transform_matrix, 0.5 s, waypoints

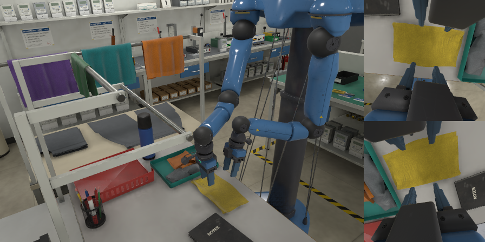R 512 77 97, -10 -1 -100, 6 100 -1, 46. L 398 88 98, 22 -1 -98, -6 -100 -1, 45. Base. Camera 1033 823 834, -43 -78 -45, -86 50 -5
right matrix: -0.993 0.065 -0.097 0.512 0.066 0.998 -0.007 0.077 0.096 -0.013 -0.995 0.097; gripper: 0.046
left matrix: 0.974 -0.060 0.220 0.398 -0.060 -0.998 -0.005 0.088 0.220 -0.008 -0.975 0.098; gripper: 0.045
base: 0.000 0.000 0.000

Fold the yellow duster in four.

right matrix: -0.995 -0.005 -0.104 0.510 -0.005 1.000 -0.004 0.082 0.104 -0.004 -0.995 0.095
left matrix: 0.974 0.010 0.228 0.395 0.010 -1.000 0.001 0.080 0.228 0.001 -0.974 0.097
base: 0.000 0.000 -0.001
